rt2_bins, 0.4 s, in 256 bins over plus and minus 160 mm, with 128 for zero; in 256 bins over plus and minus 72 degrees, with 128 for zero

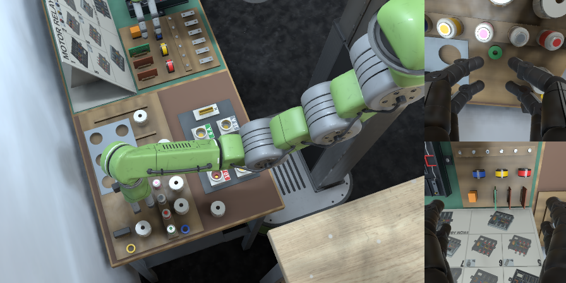R 415 -331 208, 0 0 -100, 0 100 0, 126, tips 18 -74 147, 18 74 147, -18 74 147, -18 -74 147. L 575 115 65, 0 0 -100, -9 100 0, 30, tips 19 23 147, 18 -22 147, -18 -23 147, -18 23 147. Base. Camera 513 488 1261, -13 -35 -93, -94 33 1

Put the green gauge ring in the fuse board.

0 128 128 128 128 128 128 0 128 128 128 128 128 128 128 128 128 128 128 128 128 128 100 128 128 128 195 128 128 128 128 128 128 128 128 128 128 128 128 128 128 128
